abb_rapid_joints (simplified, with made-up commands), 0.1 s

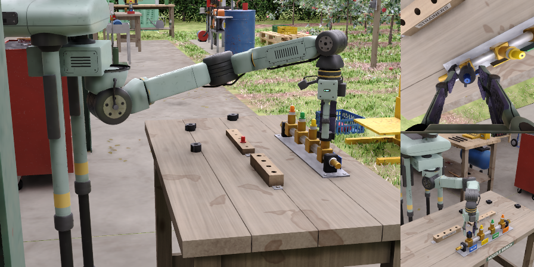R joints -25 102 80 62 84 105 160, 851 -69 117, 0 0 -100, 32 95 0, 46. Torso joints 606. Base. Camera 473 -1619 518, 1 97 -26, 100 -1 -1
MoveAbsJ [-25.4,102.4,79.8,61.9,83.5,104.8,160.4], v10, fine, tool0;
g_MoveTo 46.4;
Set_torso [606.3];
Set_base [0.0,0.0,0.0];

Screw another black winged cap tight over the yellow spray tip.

MoveAbsJ [-24.5,104.7,79.0,59.5,82.4,106.8,158.5], v150, fine, tool0;
g_MoveTo 48.1;
Set_base [-0.1,0.1,0.0];
